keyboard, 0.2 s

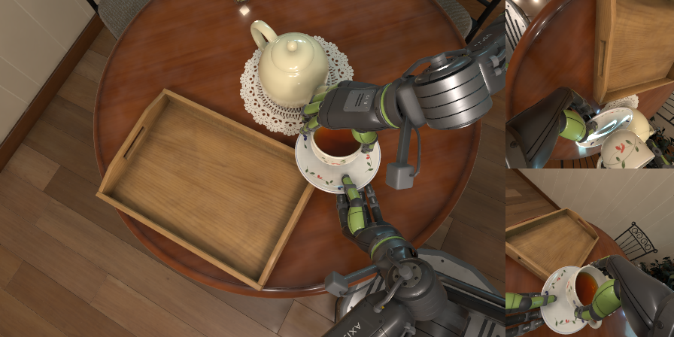R 69 591 224, 0 100 0, -92 0 40, 85, tips 15 2 124, 21 106 124, 4 98 126, -12 96 122, -28 97 106. L 82 670 164, -20 8 98, 16 -98 12, 2, tips 15 -35 124, 21 -52 125, 4 -51 124, -13 -47 122, -27 -50 109. Camera 775, -12 95 29, 99 12 0

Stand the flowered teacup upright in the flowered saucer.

R> x15 thumb -1 1 0 index 1 0 0 L> x2
